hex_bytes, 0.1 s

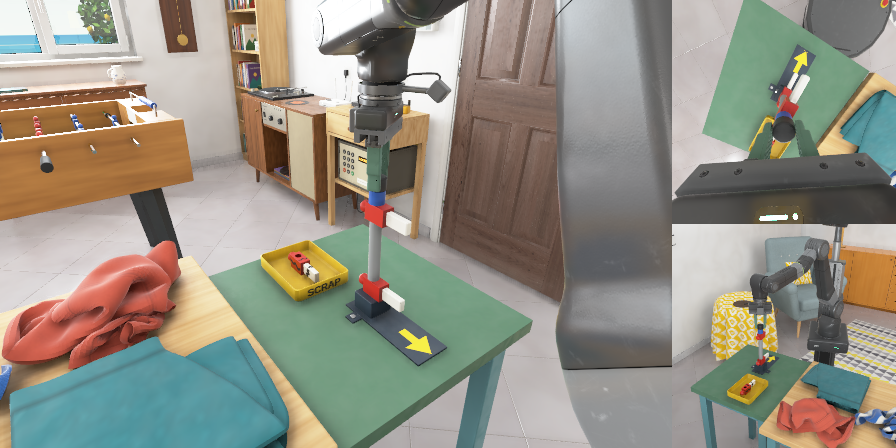R 67 227 621, 0 100 0, -37 0 -93, 31. Base. Camera 493, 0 44 90, 100 1 0

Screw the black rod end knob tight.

8008008007FF7FFA73954800800800
